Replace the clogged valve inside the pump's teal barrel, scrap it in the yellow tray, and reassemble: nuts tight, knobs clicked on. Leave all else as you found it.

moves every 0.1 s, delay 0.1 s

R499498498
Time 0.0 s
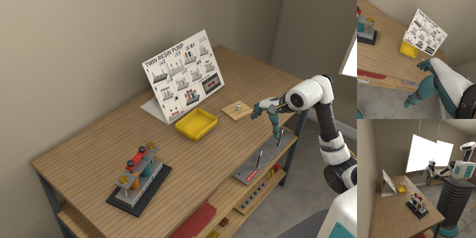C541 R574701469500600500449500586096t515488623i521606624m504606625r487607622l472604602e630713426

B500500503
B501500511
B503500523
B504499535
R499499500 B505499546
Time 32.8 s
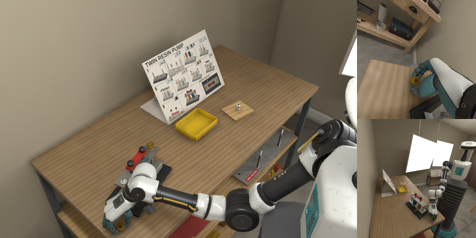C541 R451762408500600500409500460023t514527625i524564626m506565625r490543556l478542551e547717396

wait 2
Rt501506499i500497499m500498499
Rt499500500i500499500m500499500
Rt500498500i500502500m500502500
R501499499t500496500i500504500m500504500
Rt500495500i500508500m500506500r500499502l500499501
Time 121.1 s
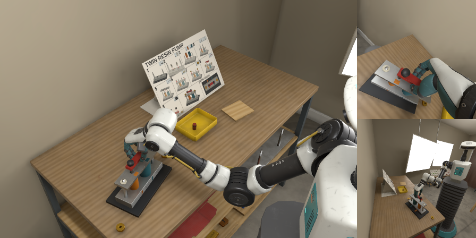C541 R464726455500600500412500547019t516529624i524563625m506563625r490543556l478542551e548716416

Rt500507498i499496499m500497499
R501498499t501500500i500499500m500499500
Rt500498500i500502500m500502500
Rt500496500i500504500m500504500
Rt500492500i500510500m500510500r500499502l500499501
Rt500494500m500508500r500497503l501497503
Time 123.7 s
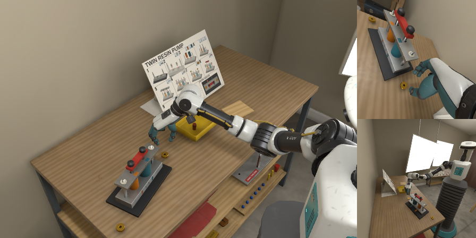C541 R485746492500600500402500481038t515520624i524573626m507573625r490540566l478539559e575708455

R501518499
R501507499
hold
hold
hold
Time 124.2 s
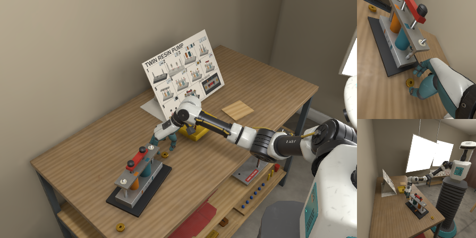C541 R485754492500600500402500481038t515520624i524573626m507573625r490540566l478539559e575710454

hold
hold
R500498499
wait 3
R501505499t500503500i500498500m500499500
R502512499t501508499i499496499m500497499r500500497l501501498
R502516499t500503500i500498500m500499500r500500499l501500500
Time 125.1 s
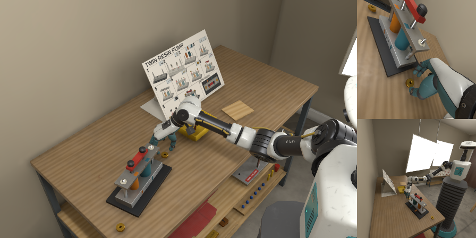C541 R485756492500600500402500481036t515522624i524572626m507573625r490540566l478539559e574710453

R501514499t500499500m500499500r500500501l500500501
R501508499
R501502498
hold
hold
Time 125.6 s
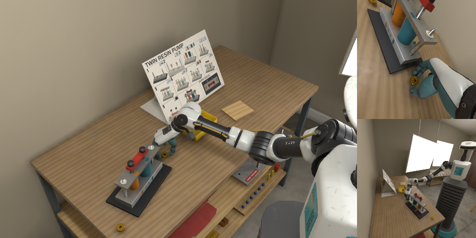C541 R486761492500600500402500481034t515523624i524571626m507571625r490540566l478539560e574711452

hold
Rt500504500i500494500m500496500
hold
Rt500504500i500494500m500496500
Rt500504500m500496500
Rt500499500i500499499m500496500
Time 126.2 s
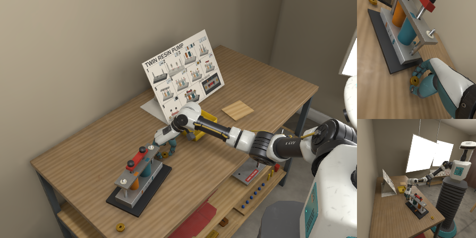C541 R486761492500600500402500481026t515526624i524566626m507567625r490540566l478539560e574711452

Rt500501500i500498499m499500500
Rt501505499i499496499m500499499r500500499l501500499
Rt501511498i499494499m500498499r500500497l501500497
Rt501513497i499493499m500495499
Rt501508498i499495499m500497499r500500497l501500497
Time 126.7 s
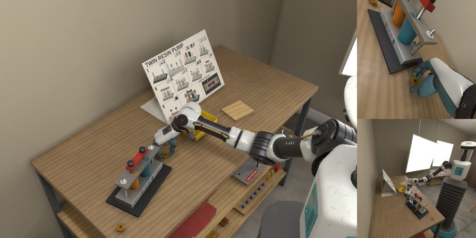C541 R486761492500600500402500481024t515526624i524565625m506566625r490540564l479539558e574711452

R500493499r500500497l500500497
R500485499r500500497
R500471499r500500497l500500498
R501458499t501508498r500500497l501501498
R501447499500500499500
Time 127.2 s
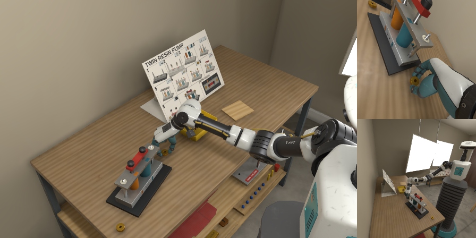C541 R485754492500600500402500481024t515526624i524565626m506566625r490540560l479539554e575709454

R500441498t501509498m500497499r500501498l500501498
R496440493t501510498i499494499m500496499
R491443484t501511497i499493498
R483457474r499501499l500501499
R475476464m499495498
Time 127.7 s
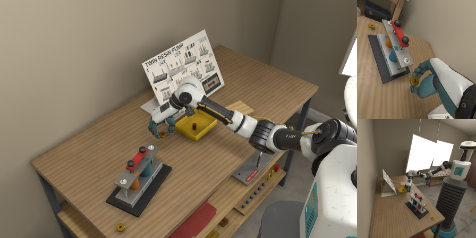C541 R483726488500600500402500481023t514527624i524564626m506566625r491541558l479541552e570704457

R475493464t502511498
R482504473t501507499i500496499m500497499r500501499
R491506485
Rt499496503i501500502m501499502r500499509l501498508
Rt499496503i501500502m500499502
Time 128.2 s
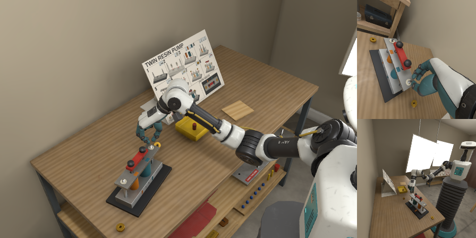C541 R474725475501600500402501481006t516538622i523557624m506561623r490542557l478541551e562708448

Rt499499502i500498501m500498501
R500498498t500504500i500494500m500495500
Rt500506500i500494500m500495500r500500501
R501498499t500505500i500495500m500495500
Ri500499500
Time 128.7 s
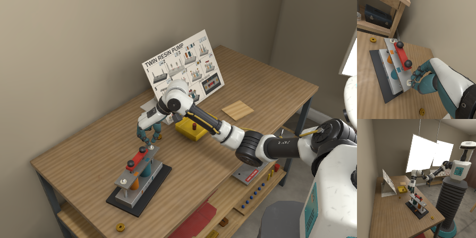C541 R474725475501600500402501481000t515539625i524552626m506555625r490540566l479539559e562708448

Rt500492502i501511503m499494496
Rt499474503i500529503m499486479
Rt500461501i495541500m499487461
Rt501460497i492539496m501496459
Rt501471495i493527495m501502475
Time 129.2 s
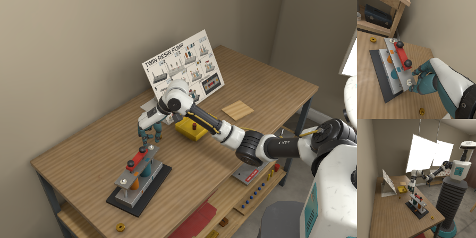C541 R474725476501600500402501481036t515510627i522583629m505539593r490540566l479539559e562708449

Ri495517495
Rm500502497
Ri499506498m500502497
hold
R501500501t500513502i500492501
